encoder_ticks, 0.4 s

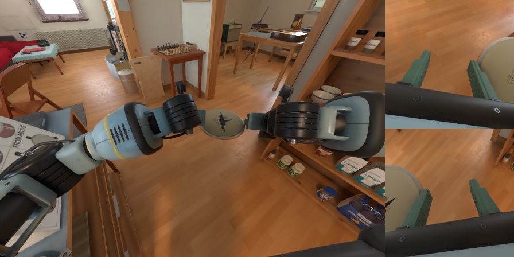R joints 129 60 -98 132 -137 86 90, 540 -285 143, 71 -20 -67, -26 -97 1, 60. L joints 106 9 -72 100 -150 92 66, 598 -46 141, 73 -13 -68, -19 -98 -2, 59. Torso joints 330. Base. Head -8 44. Camera 220 -11 455, 72 -9 -69, -13 -99 0
3517,2731,936,3552,495,3021,3072,60,3250,2147,1231,3185,342,3095,2804,59,330,0,0,2048,1962,2546

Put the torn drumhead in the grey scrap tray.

3515,2728,940,3555,495,3006,3075,62,3247,2140,1233,3187,346,3083,2804,62,330,2,-3,2051,1962,2546
